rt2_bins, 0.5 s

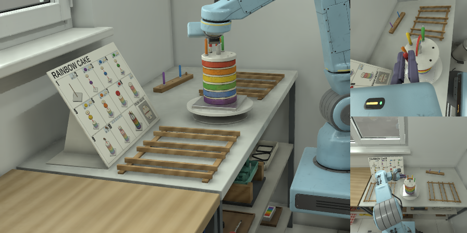R 466 -11 286, 34 -86 -39, -93 -36 -2, 8. Base. Camera -19 1576 570, 35 -88 -31, -94 -35 -5

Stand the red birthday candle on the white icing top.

0 122 126 124 123 127 121 235 128 128 128
